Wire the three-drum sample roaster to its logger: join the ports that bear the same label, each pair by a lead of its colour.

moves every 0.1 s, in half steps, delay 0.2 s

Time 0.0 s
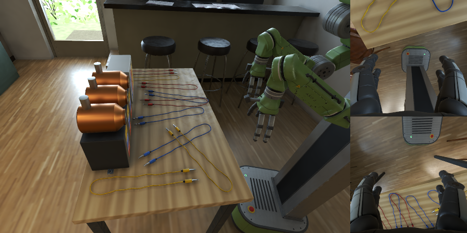C542 R607623447500600500485500401126t518426647i518574647m482574647r482426647e679587446 L592623378500600500515500599126t518574647i518426647m482426647r482574647e659587349

R502500499 L502500499
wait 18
B501498501
B505494502
R501498502 L501498502 B511488505
B518482507
B524476510
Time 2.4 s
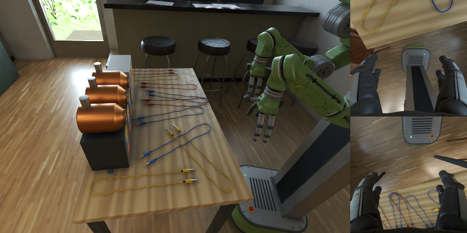C542 R606622448500600500486500401126t518426647i518574647m482574647r482426647e677587448 L592622379500600500514500599126t518574647i518426647m482426647r482574647e657587351

B529470512
B533465515
B537461516
B541457518
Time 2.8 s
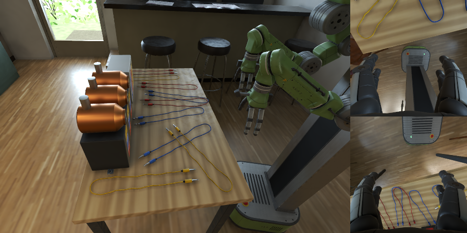C542 R594622459500600500489500401126t518426647i518574647m482574647r482426647e666587461 L582623389500600500511500599126t518574647i518426647m482426647r482574647e649586364

B545453519
B548451521
B550449522
B551447522
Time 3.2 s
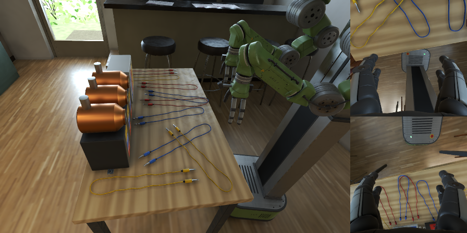C542 R578622473500600500494500400126t518426647i518574647m482574647r482426647e652587475 L570622403500600500506500600126t518574647i518426647m482426647r482574647e640586377

B552446522
B552446522
B551447522
B550449522
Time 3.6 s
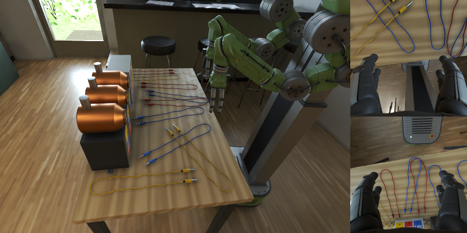C542 R552623493500600500501500400126t518426647i518574647m482574647r482426647e623587503 L548623422500600500499500600126t518574647i518426647m482426647r482574647e618586404

B548451521
B545453520
B542456518
B538461516
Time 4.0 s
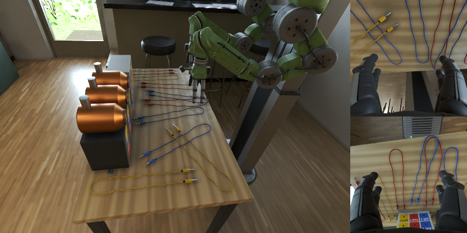C542 R529623508500600500507500400126t518426647i518574647m482574647r482426647e600587522 L530623437500600500493500600126t518574647i518426647m482426647r482574647e601586423

B534465514
B528470513
B523475511
B518481508
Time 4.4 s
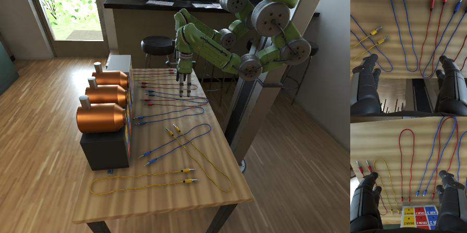C542 R514623517500600500511500401126t518426647i518574647m482574647r482426647e586587532 L517623446500600500489500599126t518574647i518426647m482426647r482574647e591586434

B513487505
hold
hold
hold
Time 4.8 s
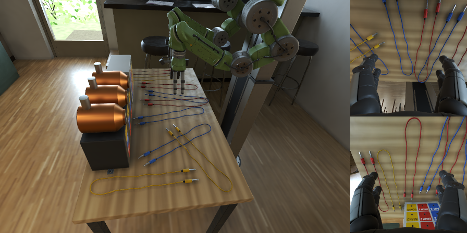C542 R505623522500600500513500401126t518426647i518574647m482574647r482426647e575587540 L510623451500600500487500599126t518574647i518426647m482426647r482574647e583586441

hold
hold
hold
hold
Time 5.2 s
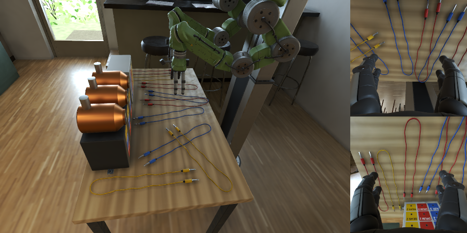C542 R507622521500600500513500401126t518426647i518574647m482574647r482426647e576587539 L511623450500600500487500599126t518574647i518426647m482426647r482574647e583586441

hold
hold
hold
L500502500500492500500t500497500i500503500m500503500r500496500
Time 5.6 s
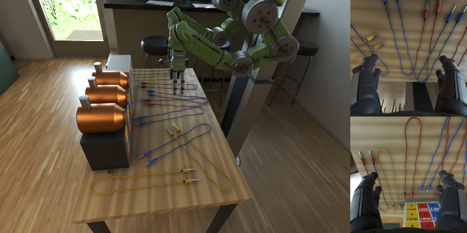C542 R506623521500600500513500401126t518426647i518574647m482574647r482426647e575587539 L511623450500600500487500599126t518574647i518426647m482426647r482574647e583586441

L491506502500482500500t500491500i500509500m500509500r500491500
L483514504500464500500t500488500i500512500m500512500r500488500
L475520508500448500500t500490500i500511500m500511500r500489500
L471524509500436500500t500492500i500511500m500511500r500489500
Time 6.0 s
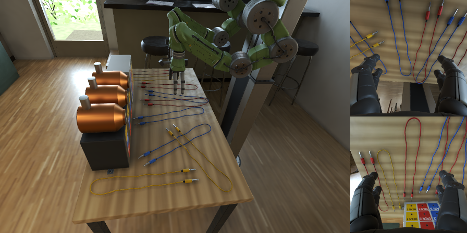C542 R506623521500600500513500401126t518426647i518574647m482574647r482426647e575587539 L510624451500600500478500598120t518568647i518432647m482432647r482567647e582587441

L469526511500428500500t500494500i500511500m500511500r500489500e470518505
L469528511500426500500t500495500i500511500m500511500r500489500e474510504
L471528512500424500500t500494500i500511500m500511500r500489500e476508505
L472528514501424502500t500493500i500511496m500511496r500489496e477510504
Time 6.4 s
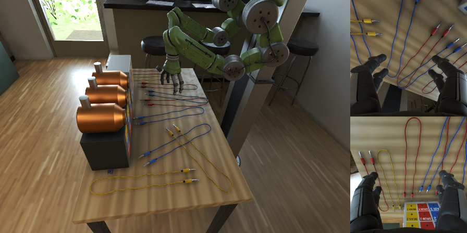C542 R506623521500600500513500401126t518426647i518574647m482574647r482426647e575587539 L503629452501600500436501577095t518557647i518446647m482446647r482554647e575592442

L472528516501424502500t500492500i500511492m500511492r500489492
L473528518501424502500t500492500i500512486m500512486r500488486
L474526519501424502500t500491496i500512487m500512487r500488487e476522505
L474526519501424502500t500491492i500511491m500511491r500489491
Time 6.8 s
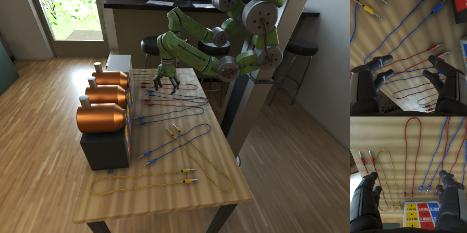C542 R506623521500600500513500401126t518426647i518574647m482574647r482426647e575587539 L497635455501600501406501533072t518549647i518461642m482461642r482539642e570594443

L476528521501424502500t500491489i500509496m500509496r500491496
L474528522501424502500t500489487i500503499m500503499r500497499
L473528524500424500500t500489491i500503500m500503500r500497500
L473526526501424502500t500491495
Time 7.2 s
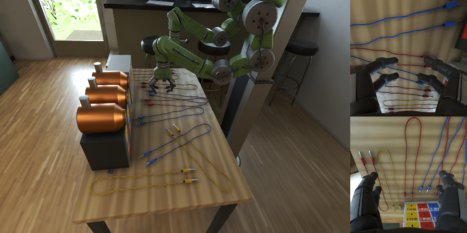C542 R506623521500600500513500401126t518426647i518574647m482574647r482426647e575587539 L491641460500600502402500480047t518537638i518473631m482473631r482526630e565599444

L474528528501424502500t500494499
L472528529501424502500t500500503i500509497m500509497r500491497
L470528529500424503500t500498500i500501500m500501500r500499500
L468528530500424503500r500501500
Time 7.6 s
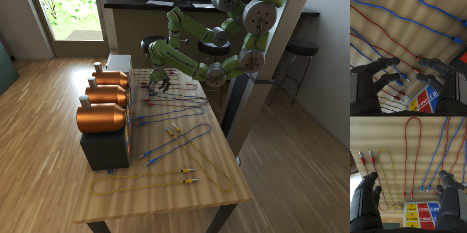C542 R506623521500600500513500401126t518426647i518574647m482574647r482426647e576587539 L485647465499600502426500432035t518526631i518475631m482475631r482525631e559605447

L468528530501424502500
L470530529501428502500i500498501m500498501
L471534528501434502500
L479536518500454503500i500499500m500499500
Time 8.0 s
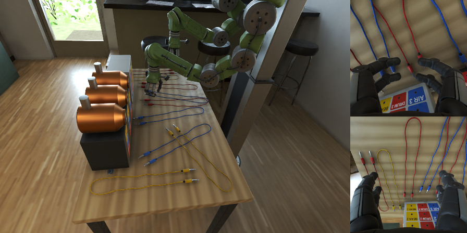C542 R506623521500600500513500401126t518426647i518574647m482574647r482426647e576587539 L477655472498600500477500403032t518524631i518476630m482476630r482524630e551608451

L489534509500472503500
L498524504
L501512502
hold
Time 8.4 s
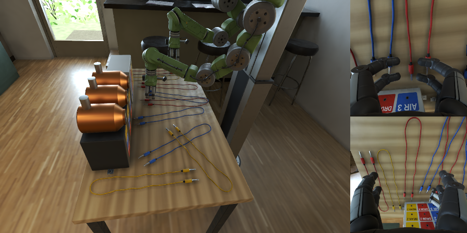C542 R506623521500600500513500401126t518426647i518574647m482574647r482426647e576587539 L474661475497600499501499400033t518524631i518476631m482476631r482524630e549608452

hold
hold
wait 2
L503498497
hold
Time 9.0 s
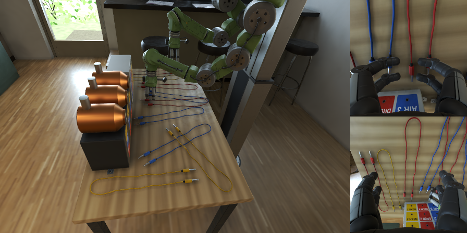C542 R506623521500600500513500401126t518426647i518574647m482574647r482426647e576587539 L474662475497600500501500400033t518524631i518475631m482476631r482524630e549609452

hold
hold
L503508500500496500500
L503516500500494500500
L502522499500492500500
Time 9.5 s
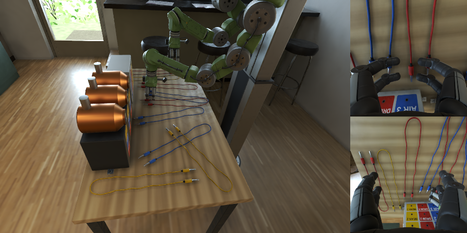C542 R506623521500600500513500401126t518426647i518574647m482574647r482426647e576587539 L474662475497600500501500400033t518524631i518475631m482476631r482524630e549609452

L502520499501492502500
L502520499501492502500
L502520499500494500500
L502512499500496500500
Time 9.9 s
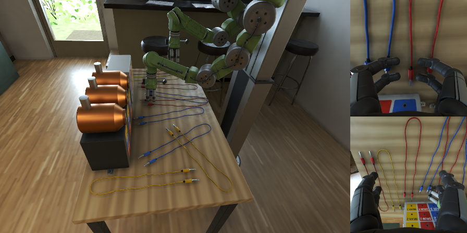C542 R506623521500600500513500401126t518426647i518574647m482574647r482426647e576587539 L474667475497600500507500400033t518524631i518475631m482475631r482524630e550610452

hold
hold
hold
Lr500501501
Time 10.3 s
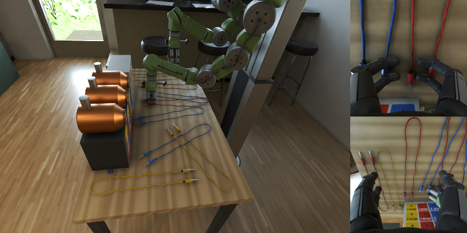C542 R506623521500600500513500401126t518426647i518574647m482574647r482426647e576587539 L474669475497600500509500400033t518524631i518476631m482475631r482524630e550610452

L500500500
L500504500
L502508499
L504512499
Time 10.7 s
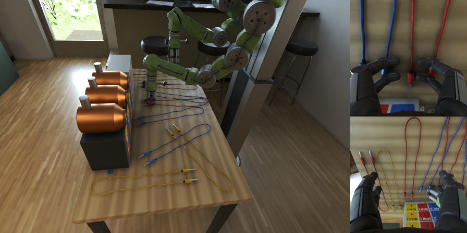C542 R506623521500600500513500401126t518426647i518574647m482574647r482426647e576587539 L474669475497600500509500400033t518524631i518476631m482475631r482525631e549610452

L502500499500500500500
L503498497
hold
hold
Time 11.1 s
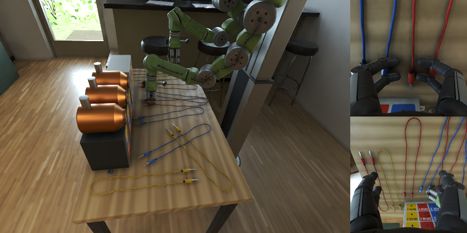C542 R506623521500600500513500401126t518426647i518574647m482574647r482426647e575587539 L474669475496600499509500400033t518524631i518476630m482476630r482525631e550610452

hold
hold
hold
hold
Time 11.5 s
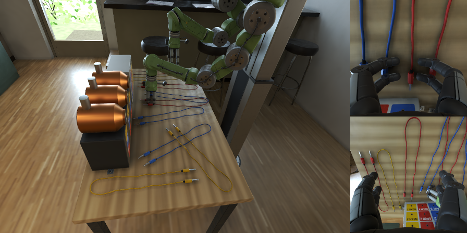C542 R506623521500600500513500401126t518426647i518574647m482574647r482426647e576587539 L474669475496600499509500400033t518524631i518476630m482476630r482525631e550610452

hold
L503500500t500495500i500505500m500505500r500495500
L504500499502500499500
L507502499i500505500r500495500
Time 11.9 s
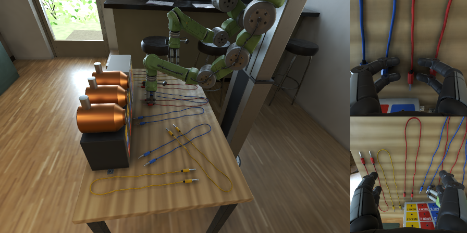C542 R506623521500600500513500401126t518426647i518574647m482574647r482426647e576587539 L474669475496600499509500400033t518524631i518476630m482476630r482525631e550610452

L504504499t500497500i500505500m500505500r500495500
L504504499i500505500m500505500r500495500
L503504500t500498500i500505500m500505500r500495500
L503504500t500497500i500505500m500505500r500495500
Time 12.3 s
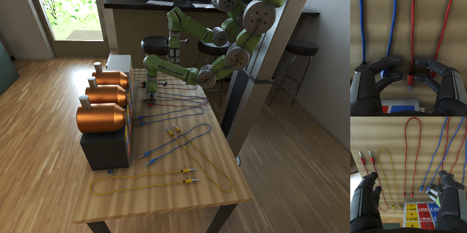C542 R506623521500600500513500401126t518426647i518574647m482574647r482426647e576587539 L475670475497600500509500400021t518519631i518482630m482482630r482519631e550610452

Lt500497500i500505500m500505500r500495500
Lt500497500i500505500m500505500r500495499
Lt500496500i500504500m500499500r500500499
Lt500496500i500505500
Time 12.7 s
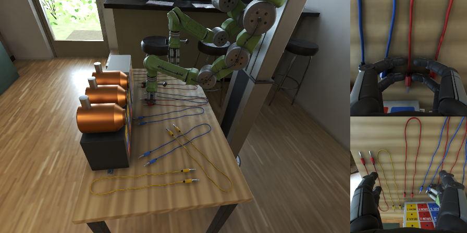C542 R506623521500600500513500401126t518426647i518574647m482574647r482426647e576587539 L475670475497600500509500400013t518516630i518487630m482486631r482514631e550610452

Lt500496500i500504500
Lt500496501i500504501
Lt500496501i500504501
Li500504501
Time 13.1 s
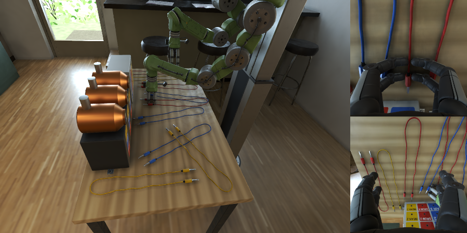C542 R506623521500600500513500401126t518426647i518574647m482574647r482426647e576587539 L475670475497600500509500400004t518512630i518492630m482485631r482514630e550610452

Lt500496500i500505500
Lt500495499i500506499
Lt500499499i500502499m500501500r500499500
Lt500491493i500515490m500514492r500487493
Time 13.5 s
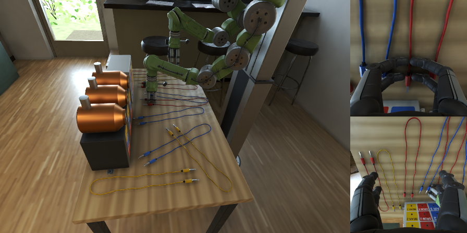C542 R506623521500600500513500401126t518426647i518574647m482574647r482426647e576587539 L475670475497600500509500400000t518509632i518494632m482485631r482514630e550610452

Lt500483487i500525479m500525483r500476484
Lt500478482i500531470m500530475r500470476
Lm500529477
Li500530472
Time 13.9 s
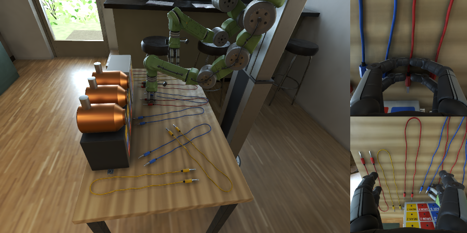C542 R506623521500600500513500401126t518426647i518574647m482574647r482426647e576587539 L475670475497600500509500400000t518508630i518495630m482488629r482512629e550610452

hold
hold
Lm500529477
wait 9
Li500530473
hold
hold
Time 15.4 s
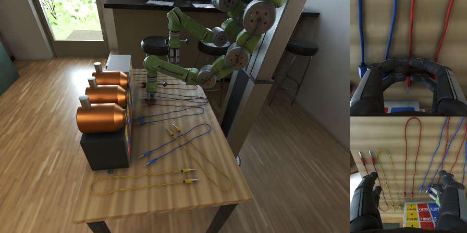C542 R506623521500600500513500401126t518426647i518574647m482574647r482426647e576587539 L475670475497600500509500400000t519506629i518496630m482489629r482512629e550610452

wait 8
L502488499
L502474496
L503460482t500480483r500470477
L504452462
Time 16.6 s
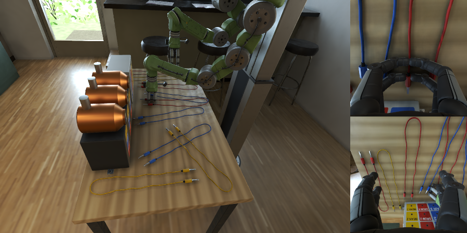C542 R506623521500600500513500401126t518426647i518574647m482574647r482426647e576587539 L475670475497600500509500400000t518507630i518496630m482489629r482512629e550610452

L507456431500498500500
L508464406i500531472m500530477
L511474390
L510480386499498498500
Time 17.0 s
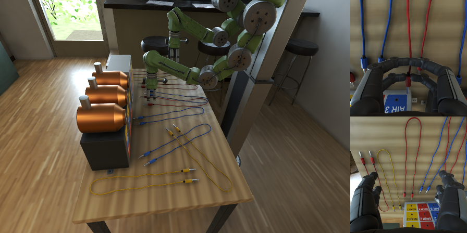C542 R506623521500600500513500401126t518426647i518574647m482574647r482426647e576587539 L475661467497600500510501400000t519506630i518496630m482488629r482511629e552610449

L510486383m500530476r500470476
L511490385499498498500
L514494385499496498500
L514498385
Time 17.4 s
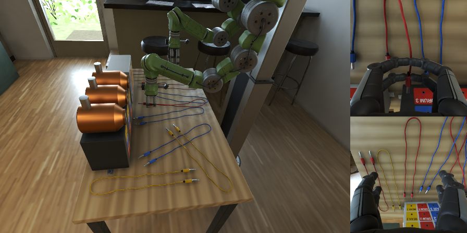C542 R506623521500600500513500401126t518426647i518574647m482574647r482426647e576587539 L478657441497600501511501401000t519507630i518496630m482489629r482511629e555610440

L518508386
L521518392499498498500
L517528409
L507530431497498500500
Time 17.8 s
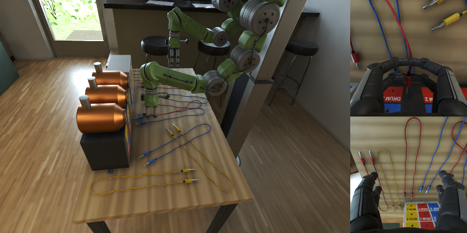C542 R506623521500600500513500401126t518426647i518574647m482574647r482426647e576587539 L481657418498600501513501401000t519507630i518496630m482489629r482511629e556610433

L490526458
L476516478
L478506493
L487500498
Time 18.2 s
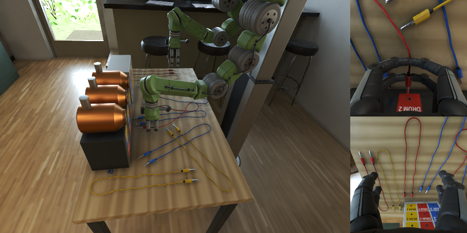C542 R506623521500600500513500401126t518426647i518574647m482574647r482426647e576587539 L480663405498600500514500401000t519507630i518496630m482489629r482511629e553610429

L496498501
hold
hold
hold
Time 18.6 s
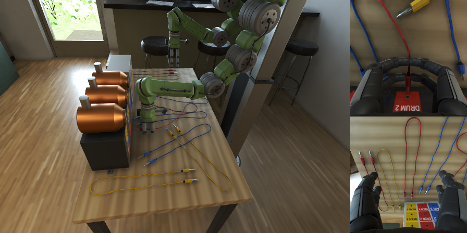C542 R506623521500600500513500401126t518426647i518574647m482574647r482426647e576587539 L478664404498600500514500401000t519507630i518496630m482489629r482511629e551609429

hold
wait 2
L501500502
hold
L501498502
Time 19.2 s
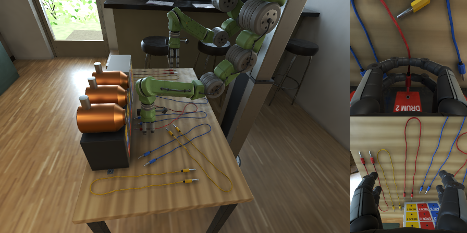C542 R506623521500600500513500401126t518426647i518574647m482574647r482426647e576587539 L478664404498600500514500401000t519507630i518496630m482489629r482511629e551609429

hold
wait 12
L497498500
L494496500
L492496499
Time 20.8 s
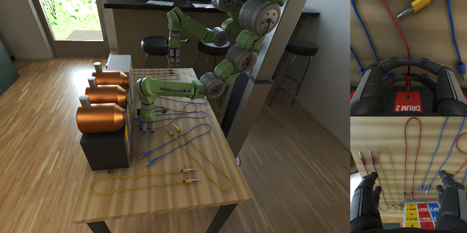C542 R506623521500600500513500401126t518426647i518574647m482574647r482426647e576587539 L478664404498600500514500401000t519507630i518496630m482489629r482511629e551609429

L492496499
L490498498
L490498498
L490496498
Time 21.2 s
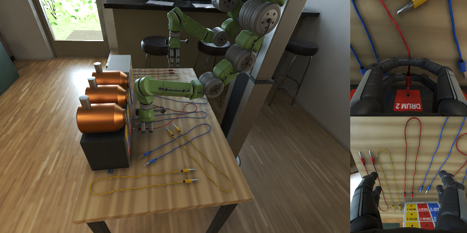C542 R506623521500600500513500401126t518426647i518574647m482574647r482426647e576587539 L476663404498600500514500401000t519507630i518496630m482489629r482511629e549608429

L490496501
L490498501
L492498499
L492498499501500502500
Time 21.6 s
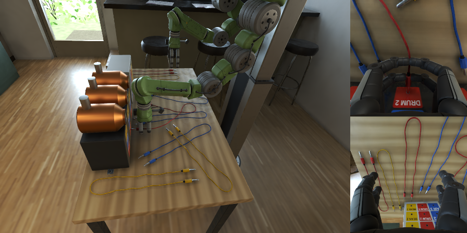C542 R506623521500600500513500401126t518426647i518574647m482574647r482426647e576587539 L473663404498600500514500401000t519507630i518496630m482489629r482512629e547607428

L492498499
L489498499500500506500
L486496499498500507500
L486496499499500508500
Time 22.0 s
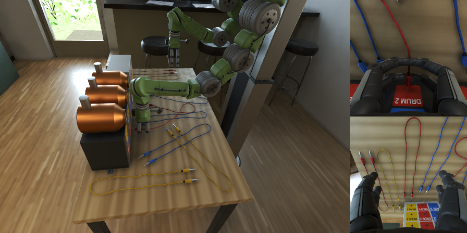C542 R506623521500600500513500401126t518426647i518574647m482574647r482426647e576587539 L472664403498600500514501401000t519507630i518496630m482489629r482512629e546607427

L487498498499500508500
L487498498498500510500
L485496497497502508500
L480496499
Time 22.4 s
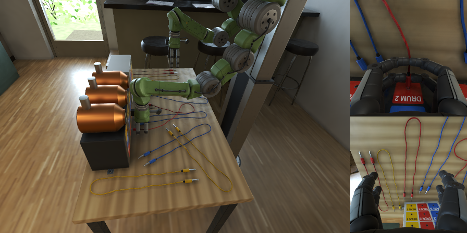C542 R506623521500600500513500401126t518426647i518574647m482574647r482426647e576587539 L469664403493600500515501401000t519507630i518496630m482489629r482512629e547608428

L476494497498500504500
L475494495
L471494494
L496502501500500500500
